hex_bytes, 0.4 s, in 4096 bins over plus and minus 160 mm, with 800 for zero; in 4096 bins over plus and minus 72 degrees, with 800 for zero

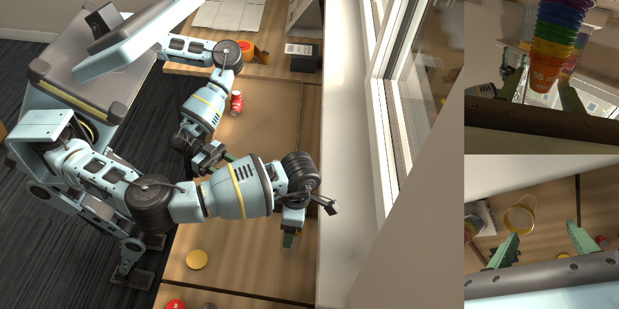R 138 829 528, 0 100 1, -17 1 -99, 78. L 7 880 749, 79 -1 -61, 61 0 79, 56. Base. Camera 1002, 0 73 68, 100 0 0

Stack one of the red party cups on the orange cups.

8008008008008008004955C08B68527E28D07057EC800800800
